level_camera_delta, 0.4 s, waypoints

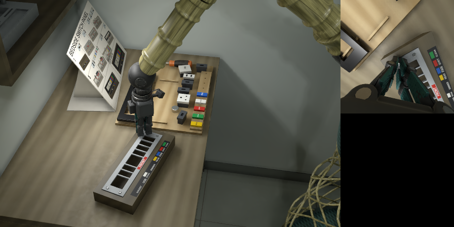R -91 1021 1096, -1 100 -1, 33 -1 -94, 8. Base. Camera 1868, 0 65 76, 100 0 0

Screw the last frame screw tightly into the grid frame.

R500501507501601499492 B500500500
